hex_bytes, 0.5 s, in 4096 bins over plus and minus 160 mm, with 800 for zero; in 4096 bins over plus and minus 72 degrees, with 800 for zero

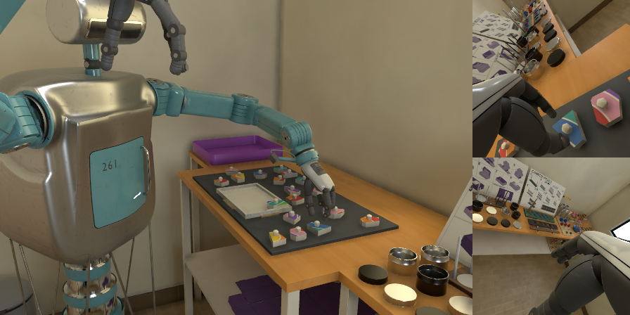R -125 21 558, 0 100 0, 91 0 -41, 96, tips 15 -12 123, 21 106 124, 4 106 125. L 218 435 1029, 1 100 1, -62 0 79, 17, tips 15 -25 125, 15 -69 125, 7 -43 74. Base. Camera 496, 0 26 97, 100 0 0

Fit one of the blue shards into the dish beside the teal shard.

80080080080080080000080080080080080080080080080080A8018E780780C802FA17FF78280A803873802800800800800800800
